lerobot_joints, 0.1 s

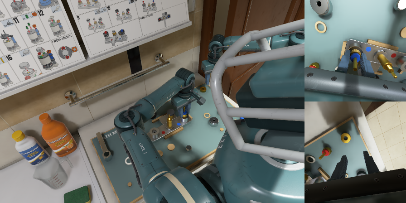R joints 102 48 -113 84 -80 77 -132, 525 -301 941, 0 0 -100, -26 -97 0, 42. L joints 83 -1 -90 74 -97 88 76, 455 -79 913, 0 0 -100, -3 100 0, 27. Torso joints 396. Base. Camera -57 310 1661, 63 -29 -72, -50 -86 -9
{"right_j1.pos": 102.4, "right_j2.pos": 47.7, "right_j3.pos": -113.0, "right_j4.pos": 83.8, "right_j5.pos": -80.0, "right_j6.pos": 77.3, "right_j7.pos": -131.6, "right_grip.pos": 38, "left_j1.pos": 82.7, "left_j2.pos": -0.6, "left_j3.pos": -89.7, "left_j4.pos": 74.1, "left_j5.pos": -97.1, "left_j6.pos": 88.3, "left_j7.pos": 76.4, "left_grip.pos": 24, "t1.pos": 396.0, "forward.pos": 0.0, "left.pos": 0.0, "turn_left.pos": 0.0}

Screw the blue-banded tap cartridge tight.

{"right_j1.pos": 102.5, "right_j2.pos": 47.7, "right_j3.pos": -113.0, "right_j4.pos": 84.0, "right_j5.pos": -80.0, "right_j6.pos": 77.3, "right_j7.pos": -131.5, "right_grip.pos": 38, "left_j1.pos": 83.3, "left_j2.pos": -0.5, "left_j3.pos": -90.6, "left_j4.pos": 74.5, "left_j5.pos": -96.3, "left_j6.pos": 87.7, "left_j7.pos": 51.3, "left_grip.pos": 0, "t1.pos": 396.0, "forward.pos": 0.1, "left.pos": 0.1, "turn_left.pos": 0.0}
